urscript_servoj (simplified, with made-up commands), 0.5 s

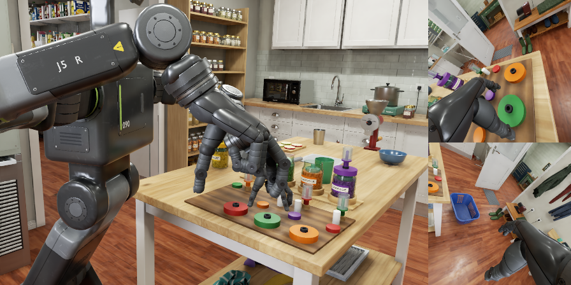R joints 78 82 -56 115 86 -75 18, 416 -364 315, 0 0 -100, 97 26 0, 91, tips 15 -6 124, 24 100 125, 6 100 125, -10 41 66, -21 39 60. L joints 77 52 -104 123 30 -72 93, 420 191 69, 0 0 -100, -99 -11 0, 96, tips 15 9 124, 24 -103 125, 7 -102 125, -10 -40 66, -21 -39 60. Torso joints 387. Base. Camera 497 -830 480, -24 95 -21, 97 25 3
right: servoj([1.3527, 1.4383, -0.9853, 2.0103, 1.5051, -1.3018, 0.3209])
right: rq_move(14)
right: set_thumb([0.015, -0.006, 0.124])
right: set_index([0.024, 0.100, 0.125])
right: set_middle([0.006, 0.100, 0.125])
right: set_ring([-0.010, 0.041, 0.066])
right: set_little([-0.021, 0.039, 0.060])
left: servoj([1.3381, 0.9075, -1.8207, 2.1422, 0.5270, -1.2557, 1.6172])
left: rq_move(0)
left: set_thumb([0.015, 0.009, 0.124])
left: set_index([0.024, -0.103, 0.125])
left: set_middle([0.007, -0.102, 0.125])
left: set_ring([-0.010, -0.040, 0.066])
left: set_little([-0.021, -0.039, 0.060])
set_torso([0.387])
set_base([0.000, 0.000, 0.0000])

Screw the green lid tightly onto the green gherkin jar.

right: rq_move(13)
right: set_thumb([0.015, -0.006, 0.125])
left: servoj([1.2471, 0.8740, -1.8382, 2.0714, 0.4304, -1.2105, 1.6536])
left: rq_move(1)
left: set_thumb([0.015, 0.008, 0.124])
left: set_ring([-0.010, -0.040, 0.065])
set_base([0.000, 0.000, -0.0004])
